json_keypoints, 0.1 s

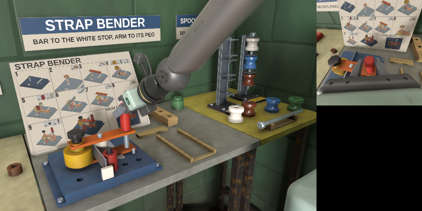R 522 371 153, 78 21 -59, 26 -97 0, 40. Camera -101 646 404, 80 -50 -33, -54 -84 -2
{"arm": {"points": [428.6, 345.5, 223.8, 514.5, 400.0, 153.5, 530.1, 342.0, 153.2]}}

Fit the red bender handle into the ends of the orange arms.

{"arm": {"points": [428.5, 345.4, 226.7, 514.5, 400.0, 156.5, 530.1, 342.0, 156.2]}}
